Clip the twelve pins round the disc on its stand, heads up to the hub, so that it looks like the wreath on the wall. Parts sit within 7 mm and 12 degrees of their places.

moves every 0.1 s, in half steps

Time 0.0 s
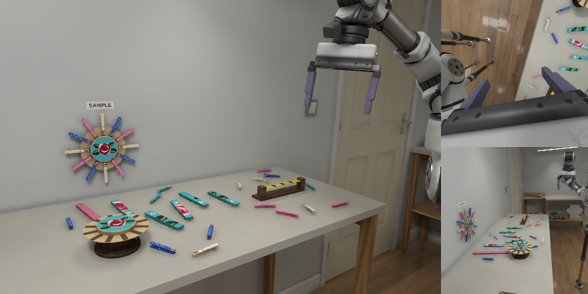C512 R561512416489599497415492552110e640496451

hold
Re492508509
Re479518519
hold
hold
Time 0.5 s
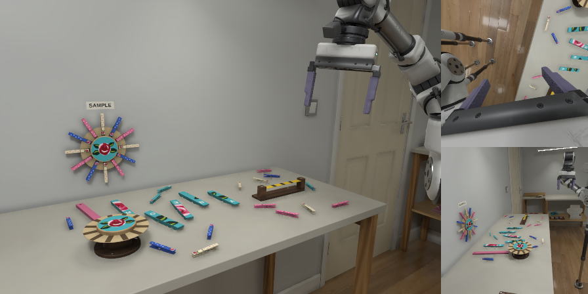C512 R561512416489599497415492552110e637498454

hold
hold
B507499493
B519498481
B535495465
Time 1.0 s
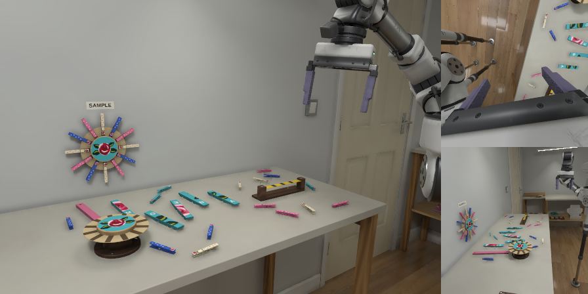C512 R561512421489599498416492554110e638498456

B548493452
B558491443
B563490437
B563490436
B559491440
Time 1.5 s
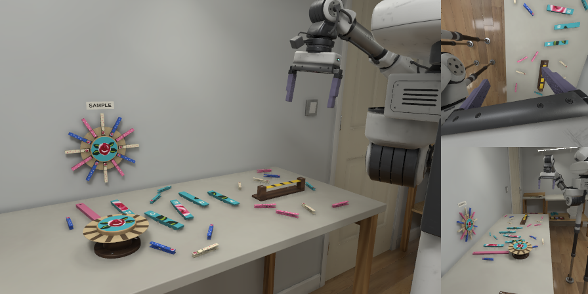C512 R559512457489599500428492569110e641498478

B552492448
B540494460
B526496474
B510499489
hold
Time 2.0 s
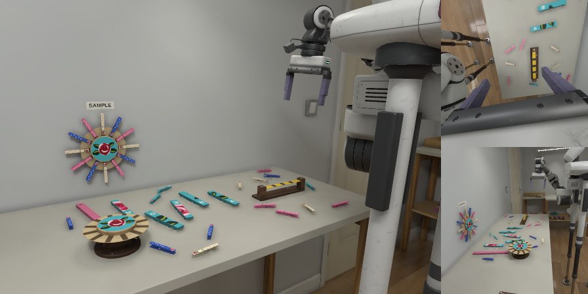C512 R562512482489599501437492577110e646498492

hold
hold
hold
hold
hold
E503500
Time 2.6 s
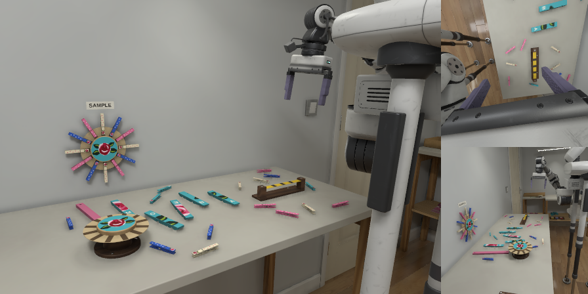C512 R562512481489599501437492577110e646498491

E521500
E551500
E584500
E606500
E607500
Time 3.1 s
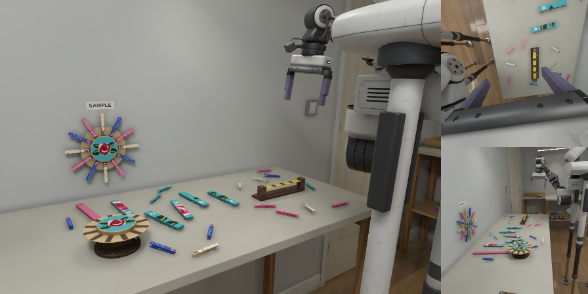C512 R562512481489599501437492577110e646498491

E586500
E553500
hold
hold
hold
